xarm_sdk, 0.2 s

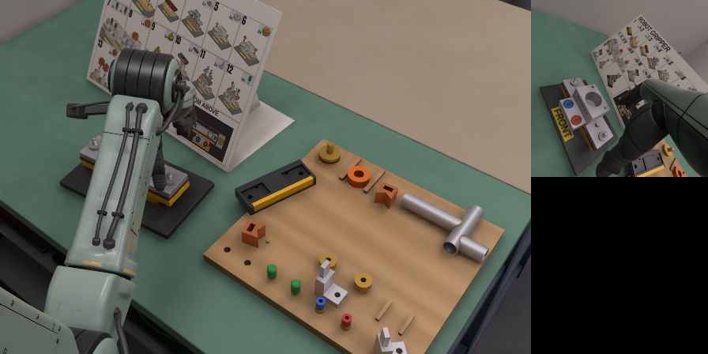R 621 141 136, 0 0 -100, 94 34 0, 115, tips 20 -13 147, 31 122 150, 8 125 150, -13 48 80. Base. Camera 15 -265 819, 64 25 -73, 36 -93 -1
arm.set_servo_cartesian([620.7, 140.6, 136.3, 180.0, -0.2, 110.1])
arm.set_gripper_position(850)
arm.move_thumb(19.6, -13.5, 147.3)
arm.move_index(30.6, 122.4, 150.1)
arm.move_middle(7.8, 125.4, 149.7)
arm.move_ring(-13.5, 48.2, 79.6)
base.move(0.0, 0.0, 0.0)

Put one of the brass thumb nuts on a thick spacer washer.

arm.set_servo_cartesian([619.9, 137.1, 137.7, 179.9, -0.2, 110.2])
arm.move_thumb(19.6, -12.5, 147.9)
arm.move_index(30.8, 123.3, 149.6)
arm.move_middle(7.8, 124.7, 149.6)
arm.move_ring(-13.5, 48.2, 79.7)
